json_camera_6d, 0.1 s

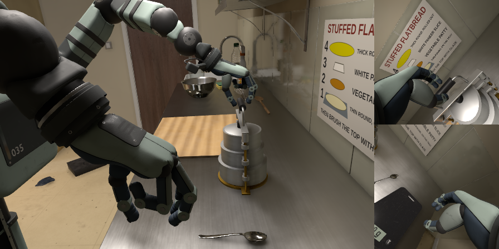R -37 95 290, 9 93 35, 99 -5 -12, 34, tips 12 16 105, 20 62 105, 6 63 105, -8 34 55. L 140 -63 690, 27 91 32, -96 22 18, 24, tips 13 -21 104, 20 -57 105, 5 -57 105, -8 -34 50. Base. Camera 418, -9 -93 -35
{"right": {"position": [-0.037, 0.095, 0.290], "rotation": [0.092, -0.355, 0.930, 0.992, -0.047, -0.116], "gripper": 0.034, "thumb": [0.012, 0.016, 0.105], "index": [0.020, 0.062, 0.105], "middle": [0.006, 0.063, 0.105], "ring": [-0.008, 0.034, 0.055]}, "left": {"position": [0.140, -0.063, 0.690], "rotation": [-0.093, 0.360, -0.929, -0.959, 0.218, 0.180], "gripper": 0.024, "thumb": [0.013, -0.021, 0.104], "index": [0.020, -0.057, 0.105], "middle": [0.005, -0.057, 0.105], "ring": [-0.008, -0.034, 0.050]}, "base": [0.000, 0.000, 0.000]}

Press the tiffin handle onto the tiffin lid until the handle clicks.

{"right": {"position": [-0.037, 0.094, 0.289], "rotation": [0.092, -0.354, 0.931, 0.992, -0.048, -0.117], "gripper": 0.033, "thumb": [0.012, 0.016, 0.105], "index": [0.020, 0.063, 0.105], "middle": [0.006, 0.063, 0.105], "ring": [-0.008, 0.034, 0.055]}, "left": {"position": [0.135, -0.090, 0.683], "rotation": [-0.093, 0.361, -0.928, -0.960, 0.216, 0.180], "gripper": 0.041, "thumb": [0.013, -0.013, 0.104], "index": [0.020, -0.065, 0.105], "middle": [0.005, -0.066, 0.106], "ring": [-0.008, -0.034, 0.055]}, "base": [0.000, 0.000, 0.000]}
